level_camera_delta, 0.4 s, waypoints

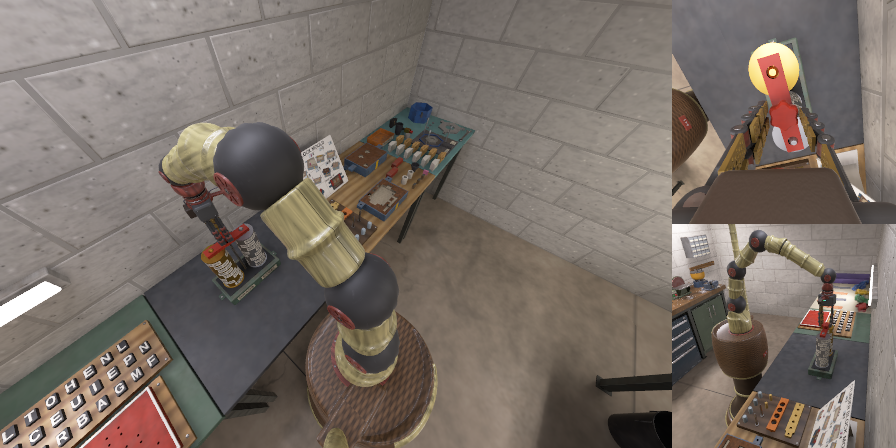R -396 641 459, 0 100 0, -59 0 81, 46. Base. Camera 961, 0 79 62, 100 0 0

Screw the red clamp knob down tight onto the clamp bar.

R500500500500500500483 B500500500
